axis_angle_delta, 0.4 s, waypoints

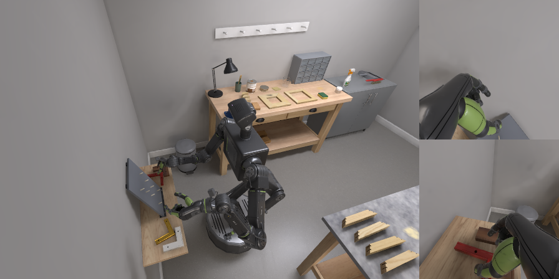R 564 -234 75, 55 -4 -83, -8 -100 0, 42, tips 15 4 125, 15 78 125, 6 44 75, -10 40 66, -21 39 59. L 503 301 442, 63 -77 -9, -76 -64 13, 34, tips 15 -13 124, 16 -79 125, 6 -44 75, -10 -41 66, -21 -39 60. Base. Camera 484 805 1227, -22 -72 -66, -96 29 0

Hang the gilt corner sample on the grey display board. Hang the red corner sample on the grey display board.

right position: 0.0 0.0 -0.3; rotation: 0.13 -0.19 0.97 0.9; gripper: 2.2; thumb: 0.0 1.8 0.0; index: 0.0 -0.7 0.0; middle: 0.0 0.0 0.0; ring: 0.0 0.0 0.0; little: 0.0 0.0 0.1
left position: 5.6 3.5 -7.4; rotation: -0.10 0.54 0.83 16.0; gripper: 2.6; thumb: 0.0 -0.4 0.0; index: 0.0 0.4 0.0; middle: 0.0 0.0 -0.1; ring: 0.0 0.1 0.0; little: 0.1 0.0 0.0
base: 0.0 0.0 0.0
